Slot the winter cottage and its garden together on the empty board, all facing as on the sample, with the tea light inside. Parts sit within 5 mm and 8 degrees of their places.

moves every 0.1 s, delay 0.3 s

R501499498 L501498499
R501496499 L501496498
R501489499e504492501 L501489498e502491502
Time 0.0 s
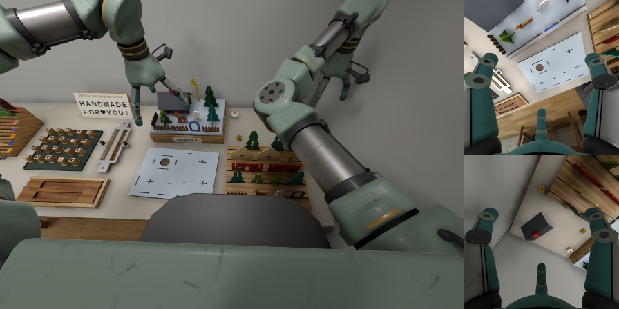C558 R571593363500600500400500504142t500418647i571541647m429541647e526564318 L446590351500600500600500496142t500582647i571459647m429459647e390535307 E502557

R501479499e504482501 L501479498e502481502
R501470498e503473501 L501469499e502472502
R501466498e503469501 L501466499e503469502
R501468498e503471501 L501467499e503471502
R501473498e504476501 L501473499e503475502
R501482499e505485500 L501482499e502482503
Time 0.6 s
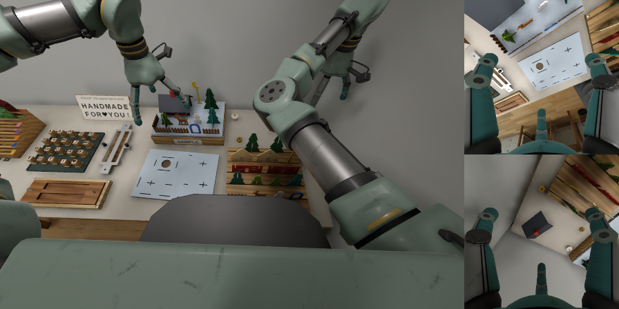C558 R571593363500600500400500504142t500418647i571541647m429541647e526563318 L446590351500600500600500496142t500582647i571459647m429459647e390534307 E502557

hold
hold
hold
R501499498
hold
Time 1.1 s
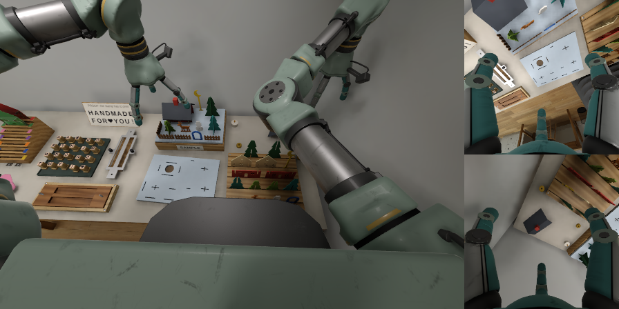C558 R571593364500600500400500504142t500418647i571541647m429541647e526564318 L446590351500600500600500496142t500582647i571459647m429459647e390535307 E502557

hold
E496499
E476494
E447487
E422481
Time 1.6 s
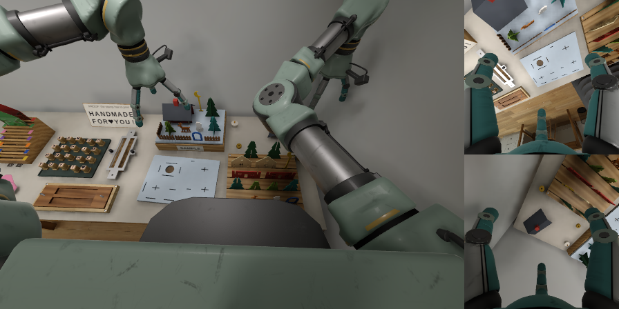C558 R571594363500600500400500504142t500418647i571541647m429541647e526564317 L446591351500600500600500496142t500582647i571459647m429459647e390535307 E502557

E416480
E435484
hold
hold
hold
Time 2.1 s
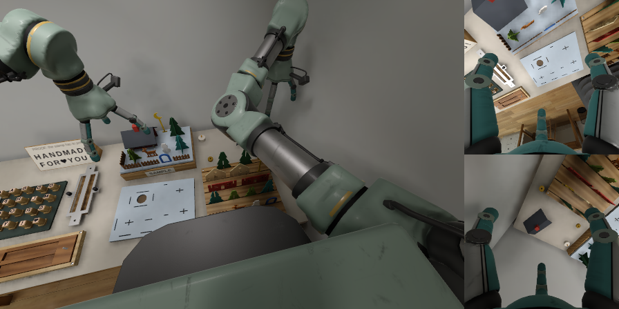C554 R530595377500600500403500475142t500418647i571541647m429541647e500566320 L414592329500600500597500525142t500582647i571459647m429459647e373537271 E485553

hold
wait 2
R502494499
R502490499
R502490499
R501496499
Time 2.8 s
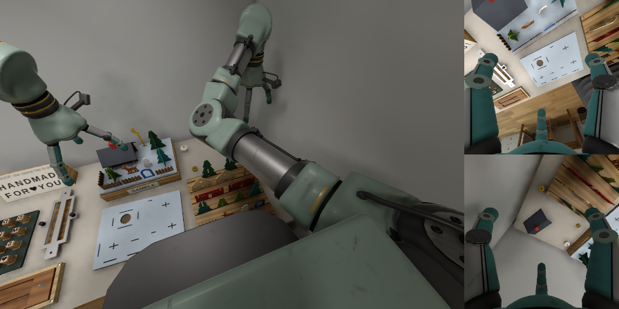C552 R516596379500600500406500466142t500418647i571541647m429541647e492566320 L405593320500600500594500534142t500582647i571459647m429459647e370537259 E480552

R501507499
R501517499t500504500i497498500m503498500
R502524499t500512500i490494500m510494500e505523499
R502525499i490494500m510494500e504521499
R502518499t500510499i491495499m509495499e503514499
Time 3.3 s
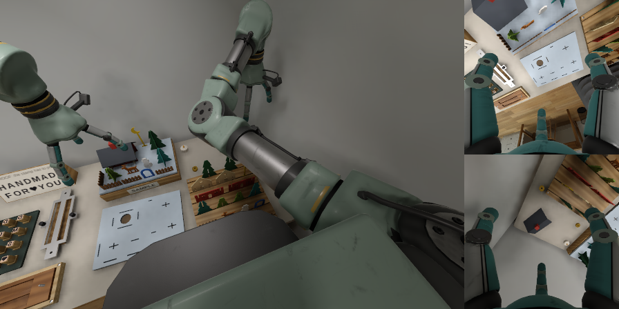C552 R516595379500600500406500466142t500418647i571541647m429541647e492565320 L405593320500600500594500534142t500582647i571459647m429459647e370537259 E480552

Rt500506500i491495500m509495500
Rt500505500i490495500m510495500
Rt500505500i490494500m510494500
Rt500506500i490494500m510494500
Rt500508500i490494500m510494500 L502499499
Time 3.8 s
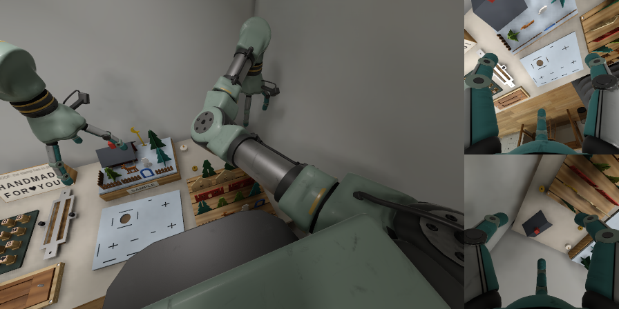C553 R516602379500600500406500466114t500434647i556532647m444532647e492571319 L405592320500600500594500534142t500582647i571459647m429459647e370537259 E480552

Rt500508500i490494500m510494500
Rt500509500i490494500m510494500
R503497499t500509500i490494500m510494500
Rt500509500i489494500m511494500
Rt500511500i490494500m510494500
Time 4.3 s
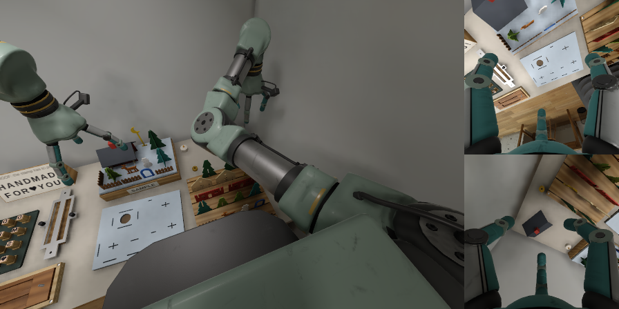C552 R516603379500600500406500466084t500444647i541523647m459523647e492571319 L405592320500600500594500534142t500582647i571459647m429459647e370537259 E480552

Rt500512500i495497500m505497500
Rt500512500i497498500m503498500
Rt500503499i497498499m503498499
Rt500509497i485491494m515491494
Rt500503500i498499500m502499500 B498502501
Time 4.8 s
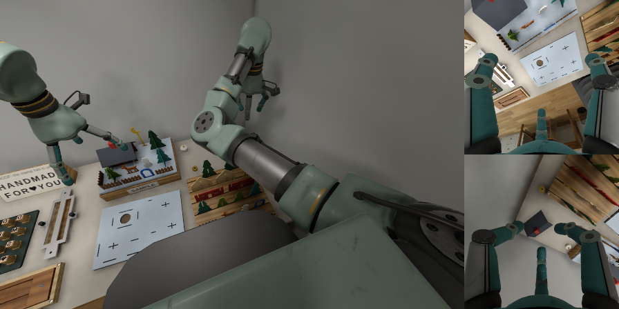C552 R517602379500600500406500466053t500461647i528516647m472516647e492570319 L405592320500600500594500534142t500582647i571459647m429459647e370537259 E480552

Rt500510498i490495496m510495496 B491511505
Rt500501502i507504503m493504503 B481523511
Rt500500501 B472534516
B469538518
B472534517
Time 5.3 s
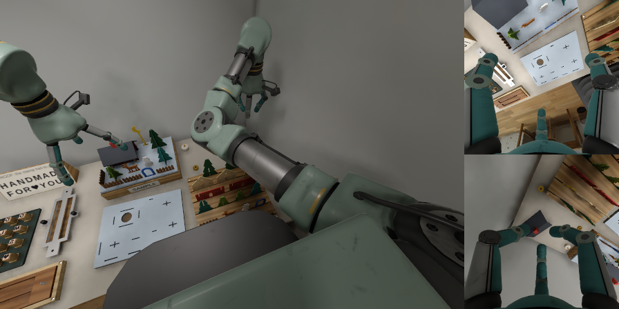C553 R516603378500600499406499466032t500471645i519511644m481511644e492570318 L405592320500600499594501534142t500582647i571459647m429459647e369537259 E480552

R500498498 B481523511
B493510506
B501503509
B505504521
B506510536
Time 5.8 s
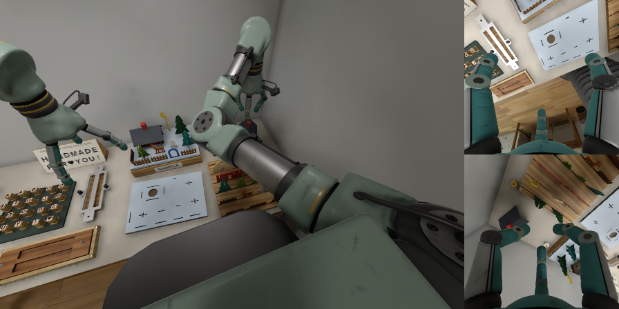C552 R518600380501600501406501466044t500470646i526515647m474515647e496571324 L406592322501600501594498534142t500582647i571459647m429459647e373537265 E480552

B507515549
B508520560
B509524569
B510526576
B510526580
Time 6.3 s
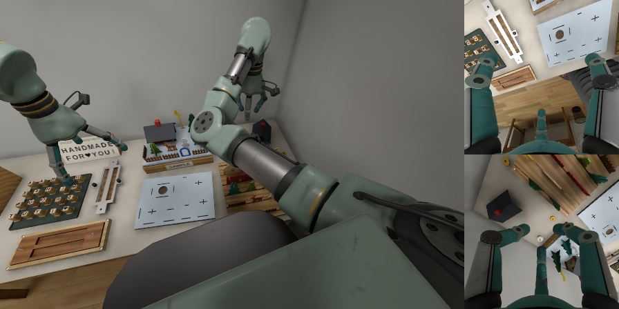C553 R515603378500600499406499466044t500470647i526515647m474515647e493570317 L404592319500600499594501534142t500582647i571459647m429459647e369537260 E480552

B510526582
B510526582
B510525580
B510524575
B509522567
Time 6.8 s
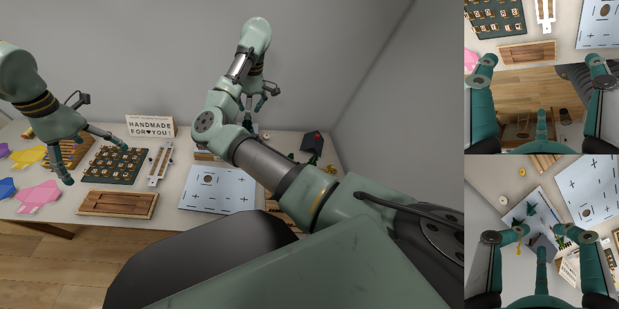C553 R517602379500600499406500466044t500470647i526515647m474515647e496570318 L405592320500600500594500534142t500582647i571459647m429459647e372537262 E480552

B508519557
B506515546
B505510534
B503506520
hold
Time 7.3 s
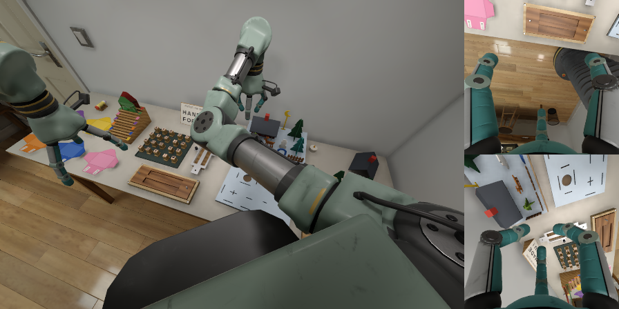C552 R517602379501600500406501466044t500470646i526515647m474515647e496570319 L406593320501600500594499534142t500582647i571459647m429459647e373537261 E480552

hold
hold
hold
hold
L500499499
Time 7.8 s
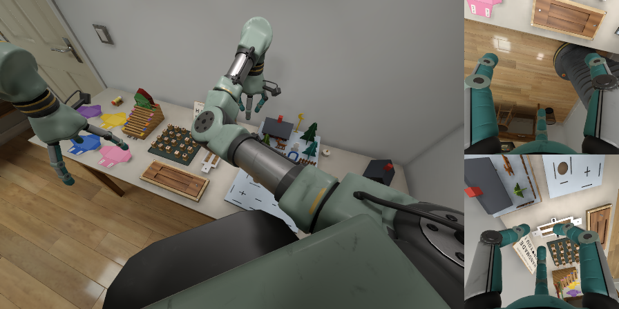C552 R517602379500600500406500467044t500470647i526515647m474515647e492570319 L406592320500600500594500534142t500582647i571459647m429459647e370537260 E480552

R503499499500500499500
R510499499500501498500
R522499498499503494500
R534498498498506490500
R547496496498508485500e517510511
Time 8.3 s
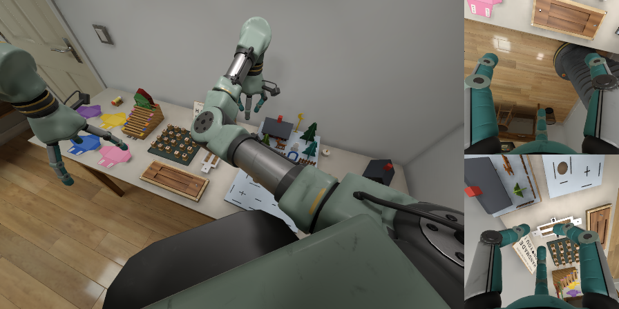C552 R517602379501600500406501466044t500470646i526515647m474515647e492570319 L405592320500600500594500534142t500582647i571459647m429459647e370537260 E480552

R559493494497510480500e523515513
R571490489496513476500e528520514
R580484485495515471500e532521515
R587477479494518467500e536521516
R591468472492520463500e541524515
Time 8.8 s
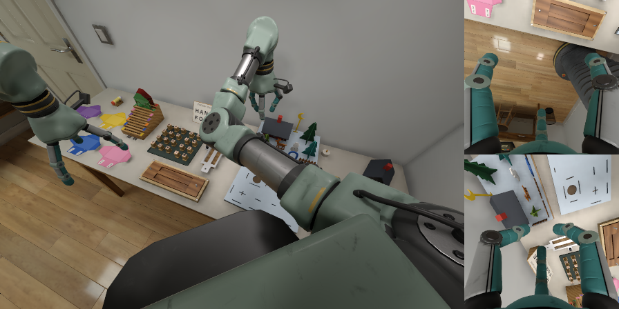C552 R533601377519598496405517475044t500470646i526515647m474515647e496573321 L405592320500600500594500534142t500582647i571459647m429459647e370537260 E480552

R591458465491522459500e546526515
R586447457490524456500e551528513
R577436451489527452500e554527511
R563426445489529449500e558527508
R544420443488531446500e562527505
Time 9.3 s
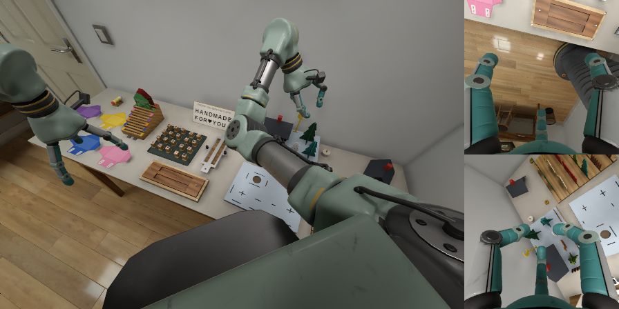C553 R570589367559577476420560496044t500470646i526515647m474515647e511582327 L405592320500600500594500534142t500582647i571459647m429459647e370537259 E480552

R522416442489533444500e565526501
R498417444490534442500e567522499
R474422446494535439500e568518496
R451431450498536436500e567511495
R432444453506535433500e566501496
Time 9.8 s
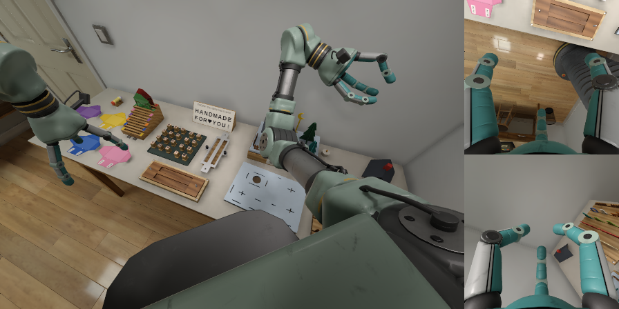C553 R591557343576516437483598504044t500470647i526515647m474515647e534594330 L405592320500600500594500534142t500582647i571459647m429459647e369537259 E480552

R419459455514533431500e562489499
R412477455522529428500e558477503
R412495455528526425500e553466506
R419511456533525422500e549456508
R431526461536526421500e545448508
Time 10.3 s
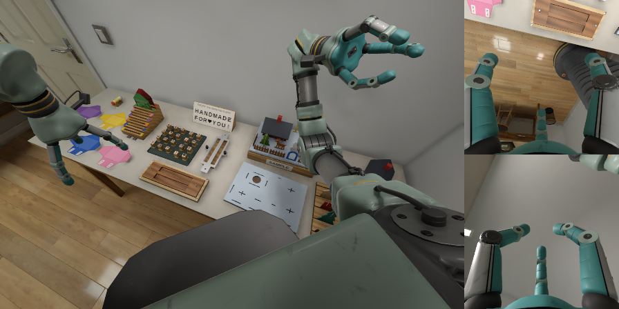C553 R566531323526470408568573495044t500470647i526515647m474515647e562598328 L405592321500600500594500534142t500582647i571459647m429459647e369537259 E480552

R445537468537528422500e543443506
R461546479537531426500e540441503
R477550490536535431500e540442498
R492551502534538437500e539445493
R505549511533540445500e538450488
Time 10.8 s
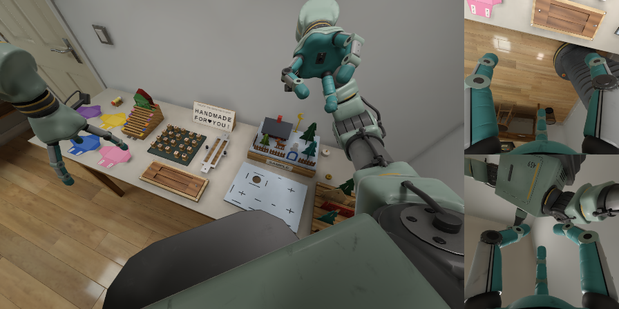C552 R535540308478517404594478475044t500470647i526515647m474515647e583581330 L405592321500600500594500534142t500582647i571459647m429459647e369537260 E480552

R515545518531541452500e536456484
R522539521529540460500e535463481
R527533523527539466500e531468480
R529528523524536472500e528474480
R529521522522532477500e523479481
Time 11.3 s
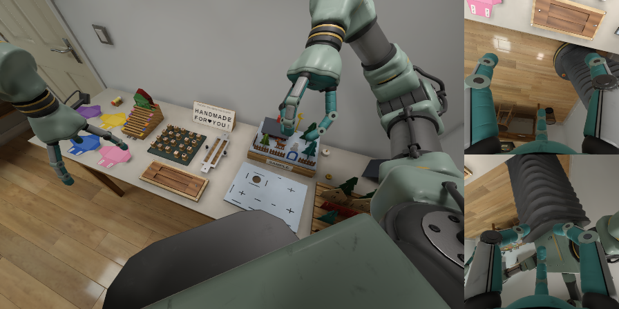C552 R533563311476577441526447420044t500470647i526515647m474515647e599560327 L405592321500600500594500534142t500582647i571459647m429459647e369537260 E480552

R528516519520528482500e521483482
R526513516517525486500e518488483
R522509512514521489500e515491486
R518506509512516492500e512492488
R513504506509511494500
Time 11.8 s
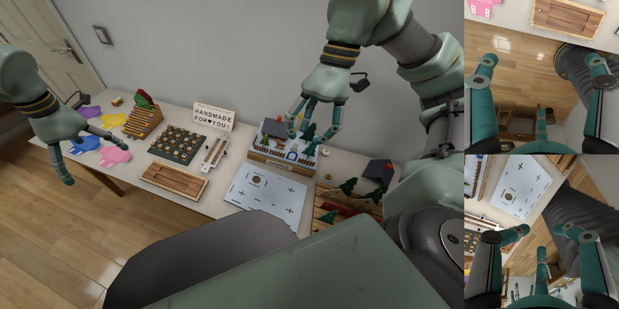C552 R545574322489597479468476408044t500470647i526515647m474515647e611549319 L405593321500600500594500534142t500582647i571459647m429459647e369537260 E480552

R509501503506507496500
R504500501
hold
hold
hold
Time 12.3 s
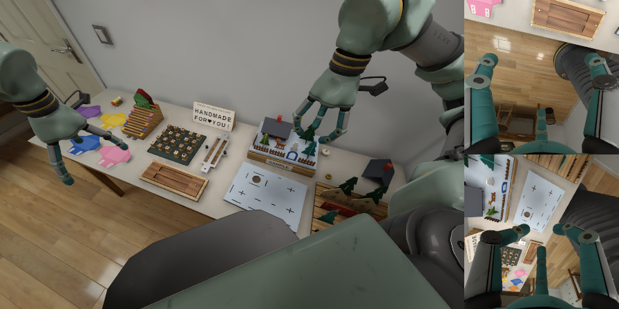C552 R552576326497600494449493414044t500470647i526515647m474515647e616545314 L405592321500600500594500534142t500582647i571459647m429459647e369537260 E480552

hold
hold
R499499498
R498499497
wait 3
R500491499500501500500 L504493496498495500500t500498500i498501500m502501500
R502483500500502500500 L510488493495490500500t500490500i491505500m509505500
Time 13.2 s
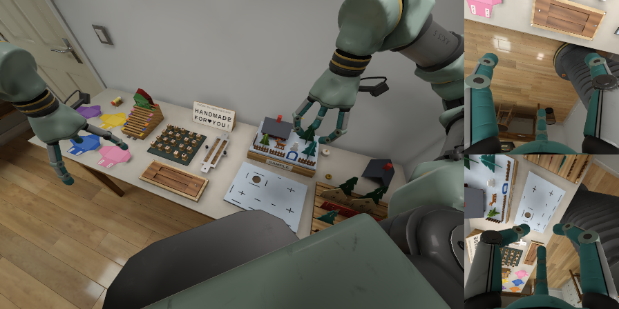C552 R552576326497600494448494415044t500470647i526515647m474515647e616545314 L405592321500600500594500534142t500582647i571459647m429459647e369537260 E480552

R508477506500504500500 L517486489492484500500t500488500i490506500m510506500
R517477513500507500500 L522489486489479500500t500490500i490506500m510506500
R531482525500511500500 L525494485488477500500t500493500i491505500m509505500
R544487535500515500500 L525498484488476499500t500494500i490506500m510506500
R554496543500519500500e519494476 L524501485488476498500t500495500i490506500m510506500
R559503547501521500500 L523504485488476496500t500494500i490505500m510505500
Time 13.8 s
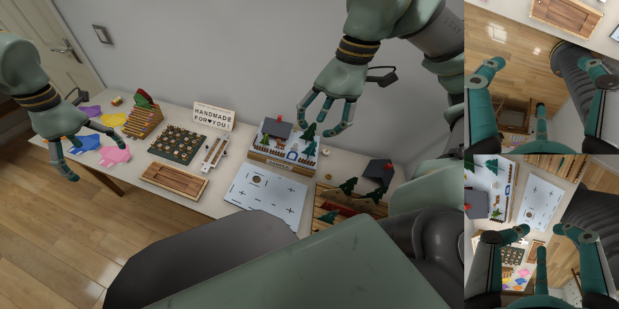C552 R553572327497600494446494416044t500470647i526515647m474515647e617542313 L408589319500600494590502544126t500571647i562464647m438464647e371535263 E480552

R559512548501523500500 L522506486488476495500t500493500i490506500m510506500
R559519547501524499500 L520508486489476495500t500492500i490506500m510506500
R556527546501526499500 L518510487489476494500t500492500i490506500m510506500
R554534544501527499500 L517513487490476493500t500491500i490506500m510506500
R551541541501527499500 L516516487490476492500t500491500i489506500m511506500
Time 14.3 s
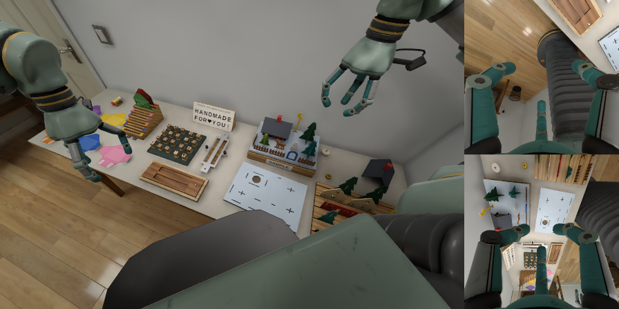C552 R574570345495600495426493433044t500470647i526515647m474515647e623541304 L419589312509597477567511573095t500560647i546473647m454473647e374538267 E480552

R548547539501527499500 L515518487490476492500t500491500i489506500m511506500
R544553535501527499500 L513522489491476492500t500488500i489506500m511506500
R540558533501527499500 L511525490492476491500t500488500i489507500m511507500
R534563528501527499500 L507528492493477491500t500487500i489507500m511507500
R529567525501527499500 L504528494494480492500t500487499i489506499m511506499
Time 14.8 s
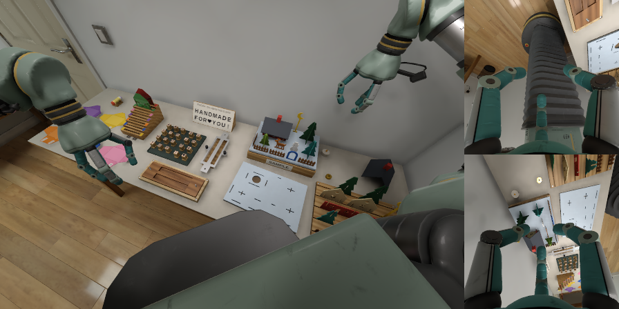C552 R597584363494600497407493465044t500470647i526515647m474515647e625545302 L427595307527591469540519590062t500547647i531482647m469482647e372549266 E480552

R524570521501526499500 L501520496496486494500t500487499i494503499m506503499
R520573517501525499500 Lt500487500i495502500m505502500
R515575513501524500500 Lt500489500
R511576509501522500500 Lt500494497i489507495m511506495
R507572505501520500500 Lt500497500i499501500m501501500
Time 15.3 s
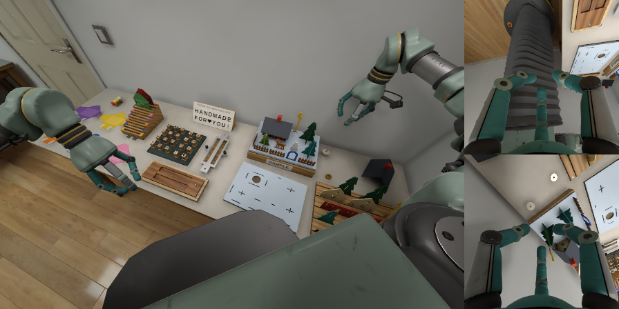C552 R611610376494600499400494502044t500470647i526515647m474515647e623553305 L431606304547584471514525596026t500527646i516491647m484491647e369564260 E480552

R504564502501516499500 Lt500494498i494504496m507504496
R501550500501511499500 Lt500487495i488507492m512508492
R500535499501507499500 Lt500501500i501499500m499500500
R500519499 Lt500505503i507496504m493496504
R500508498500501500500 Lt500505503i507495504m493495504
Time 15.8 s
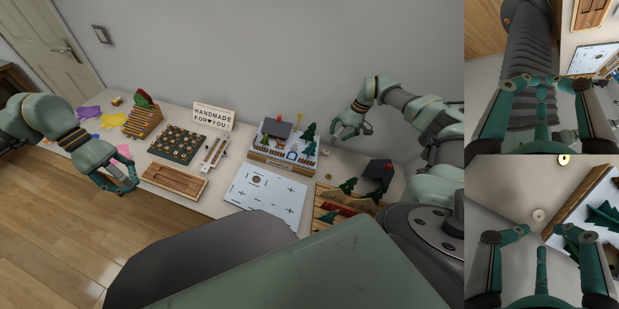C553 R616641380494600501406494532044t500470647i526515647m474515647e617565310 L431607304548583472512525596009t500515646i509494645m491494645e368565259 E480552

hold
hold
hold
R498498499
hold
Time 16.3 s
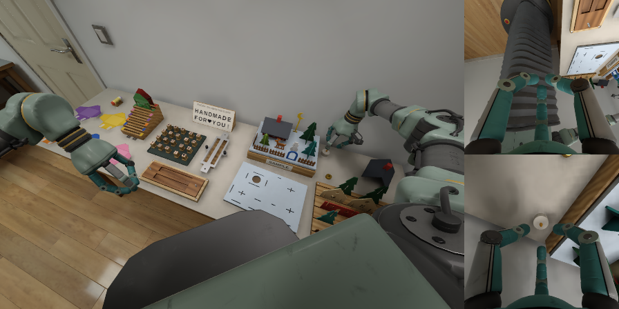C552 R617651380495600502408495538044t500470647i526515647m474515647e615570311 L431606304548583472513525596013t500515646i513493646m487493646e369565259 E480552

hold
L499498497
hold
hold
L500499498
hold
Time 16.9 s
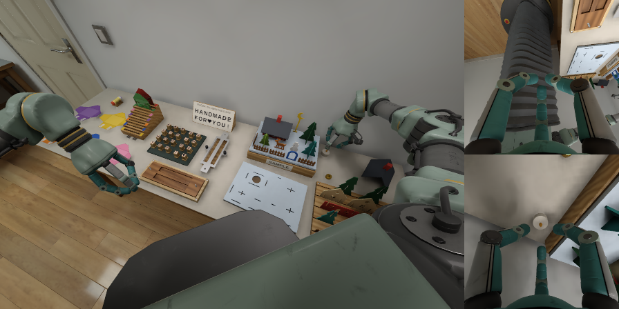C552 R617651380495600502408495538044t500470647i526515647m474515647e615570312 L431606304548583472513525596014t500515647i513493646m487493647e369565259 E480552

hold
R499504498
R499510499
R499519499
R499525499
R499528499
R499526499t500503500i498499500m502499500
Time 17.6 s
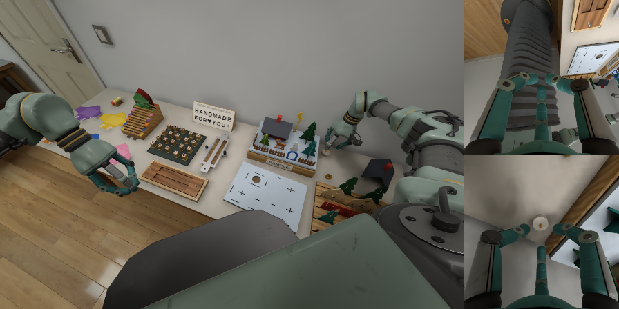C552 R617653380495600502408495538044t500470647i526515647m474515647e614571312 L431606304548583472513525596014t500515647i513493646m487493647e368564259 E480552

R499520499t500503499i495497498m505497498
R500513498t500502500i498499500m502499500
R500507498t500503499i495497498m505497498
Rt500500501i501501501m499501501
R499499498
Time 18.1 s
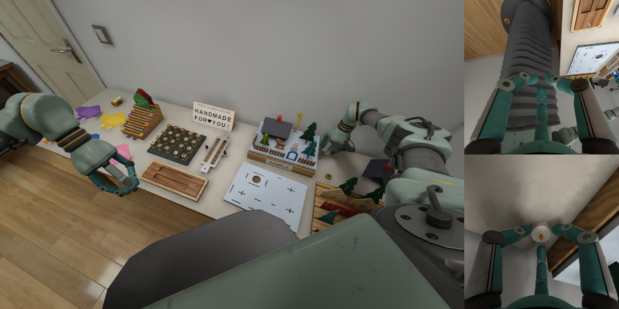C553 R617664381495600502408495538039t500472646i523513646m477513646e609577315 L431606304548583472513525596014t500515647i513493646m487493647e368565259 E480552

Rt500502501i498499501m502499501
Rt500505500i496498500m504498500
Rt500506500i495497500m505497500
Rt500501500i499499500m501499500
Rt500505498i494496497m506496497
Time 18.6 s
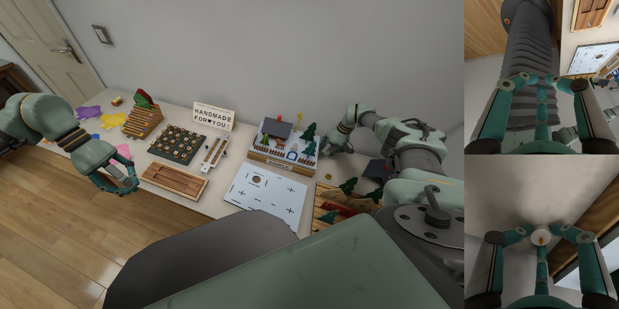C552 R617665381495600502408495538036t500474647i522513647m478513647e608578315 L431606304548583472513525596014t500515647i513493646m487493647e368565259 E480552

Rt500509496i489493494m511493494
Rt500512495i485492493m515492493
R499494498
R499490498
R500486498i487492494
R500484498
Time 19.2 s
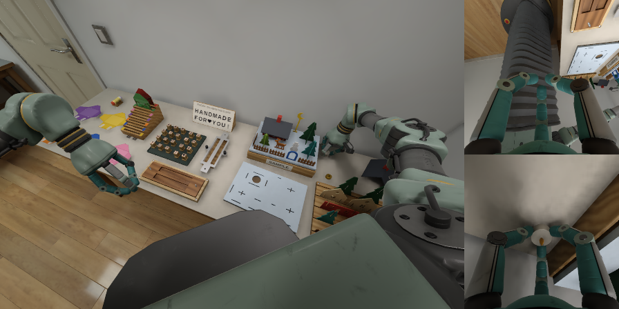C552 R617665380495600502408495538030t500476647i520511646m480511646e608578315 L431606304548583472513525596014t500515647i513493646m487493647e368565259 E480552

R499473499
R499460499
R499444499
R499434498
R499428497
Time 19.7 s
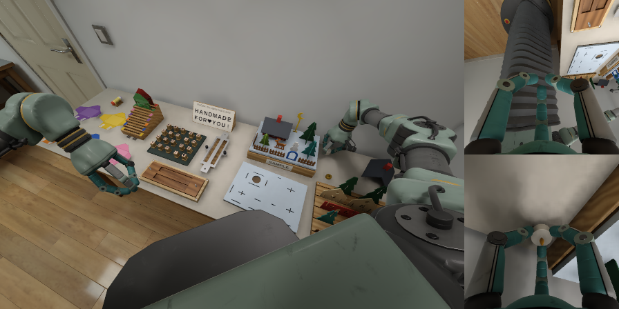C552 R617660380495600502408495538030t500477647i520511646m480512646e611575314 L431606304548583472513525596014t500515647i513493646m487493647e368565259 E480552

R497427496
R491429494
R482432491500499500500
R470438486
R459444482500498500500
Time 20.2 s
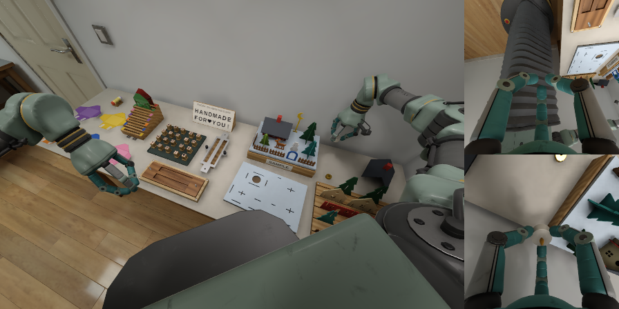C552 R616635380495600502408495538030t500477647i520511646m480512646e619563309 L431606304548583472513525596014t500515647i513493646m487493647e368564259 E480552

R450454478
R443463475500498500500
R439473473
R436481472500498500500
R435489471
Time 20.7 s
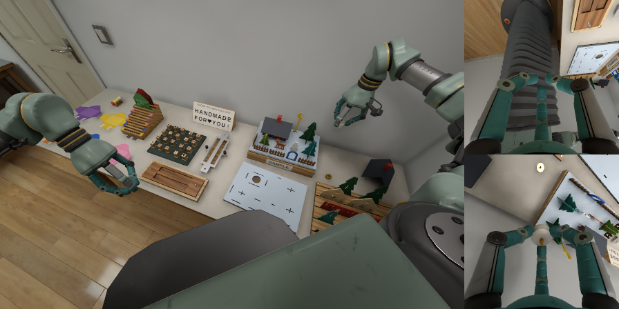C552 R604611375495600502407495536030t500477647i520511646m480512646e623554305 L431606304548583472513525596014t500515647i513493646m487493647e368565259 E480552

R434496471500498501500
R434503470499498501500
R434509471499498501500
R436515471e478510524
R437522472500498501500e475514525
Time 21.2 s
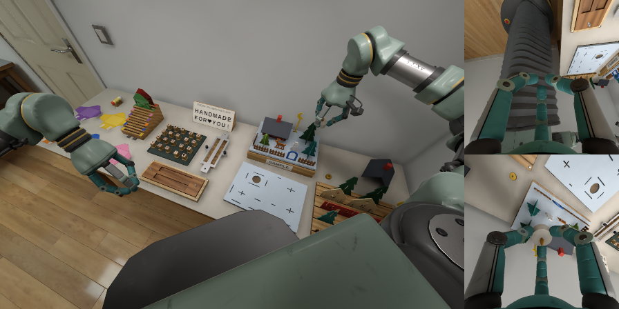C552 R579603365496600503406495534030t500477647i520511646m480512646e622553306 L431606304548583472513525596014t500515647i513493646m487493647e369565259 E480552

R440529473e473518525
R443535475500498501500e470524525
R448542477500498500500e470528523
R453548479e470531520
R459554482500498500500
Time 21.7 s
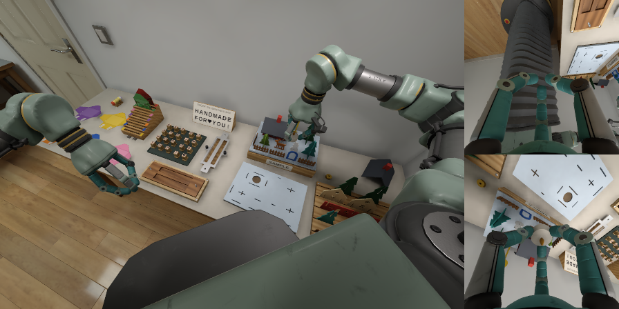C552 R552611354495600502405495532030t500477647i520511646m480512646e615558315 L431607304548583472513525596014t500515647i513493646m487493647e369565259 E480552

R465558484
R473563487
R480565490500499501500
R487563493
R493557495501498501500
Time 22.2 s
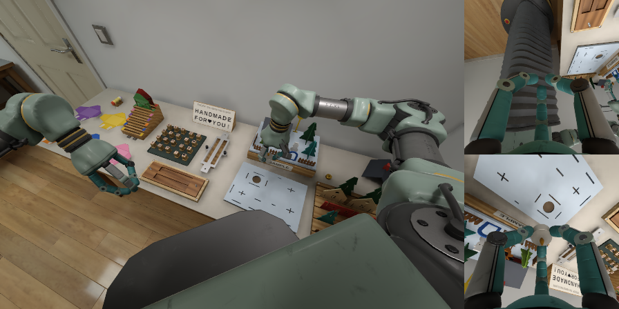C552 R533631346496600501405495529030t500477647i520511646m480512646e603571323 L431607304548583472513525596014t500515647i513493646m487493647e369565259 E480552

R497543497501499500500
R499529498
R500514499
hold
hold
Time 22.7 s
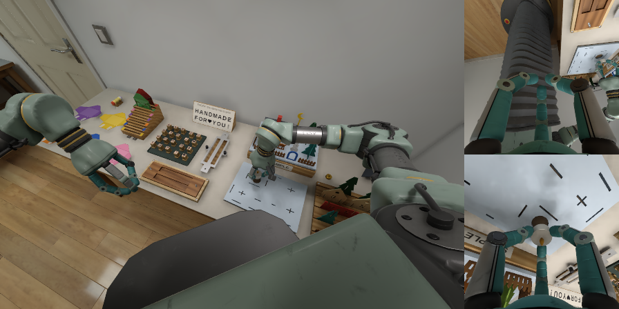C552 R528656343495600501404495528030t500477647i520511646m480512646e597585321 L431607304548583472513525596014t500515647i513493646m487493647e369565259 E480552

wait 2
Ri486493494m513492494
R500499500
hold
R500498500
R500498500
